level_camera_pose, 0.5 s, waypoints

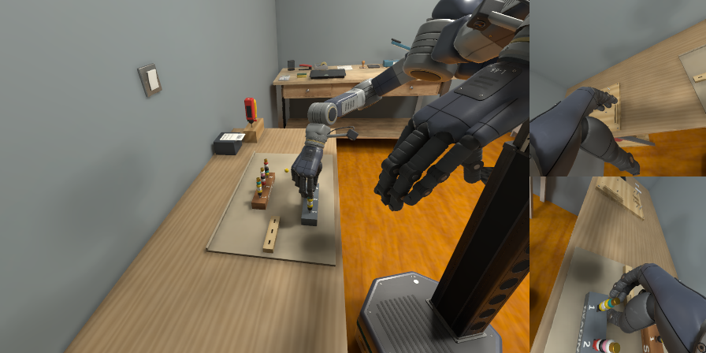R 104 483 637, 1 100 1, -54 1 -84, 18, tips 15 30 124, 24 63 126, 7 63 125, -10 40 66, -21 39 59. L 189 195 261, 0 100 0, 99 0 15, 96, tips 15 12 123, 21 -106 124, 4 -106 125, -13 -107 122, -28 -104 102. Base. Camera 1402, -4 55 84, 100 8 0
R526621409501600501446501416018t500500500i500500500m500500500r500500500l500500500 L547549315500600500599500515096t500500500i500500500m500500500r500500500l500500500 B500500500

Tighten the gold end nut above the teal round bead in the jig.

R525620409500600500541500409018i500501500r500500499
